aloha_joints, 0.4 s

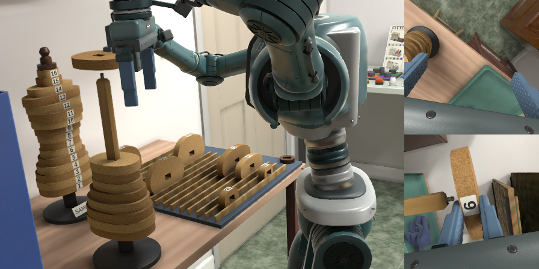R joints 70 32 -55 110 98 -31 75, 458 66 490, 20 98 -4, -1 4 100, 21. L joints -2 121 32 114 -50 101 -143, 316 327 468, 0 0 -100, 0 100 0, 110. Torso joints 488. Base. Camera 64 1143 654, 18 -94 -31, -98 -16 -8
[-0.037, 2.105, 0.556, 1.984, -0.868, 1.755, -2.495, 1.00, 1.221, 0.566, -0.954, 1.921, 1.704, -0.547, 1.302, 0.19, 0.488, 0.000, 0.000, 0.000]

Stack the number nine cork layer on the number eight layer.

[-0.037, 2.104, 0.556, 1.984, -0.869, 1.755, -2.496, 1.00, 1.191, 0.566, -0.973, 1.937, 1.647, -0.488, 1.343, 0.00, 0.488, 0.000, 0.000, 0.000]
